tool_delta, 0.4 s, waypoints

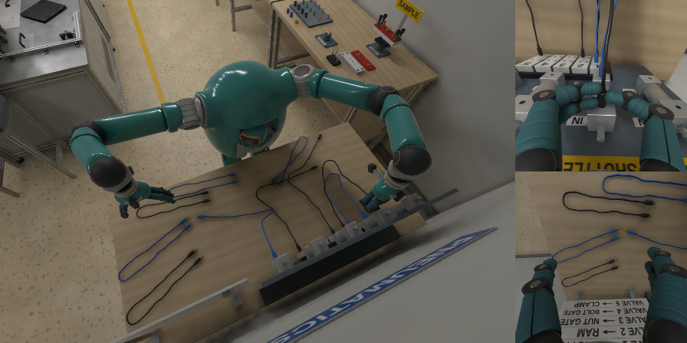R -337 719 251, 0 100 0, 92 0 40, 126, tips 0 -75 146, 12 74 147, -12 74 147. L 383 693 249, 5 99 -12, 92 0 39, 5, tips 0 14 130, 12 -7 130, -12 -10 131. Base. Camera 974, 2 88 47, 100 -2 0

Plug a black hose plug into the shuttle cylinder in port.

R500500500 L504501485500499500522t500509500i500485500m500488500 B500501500
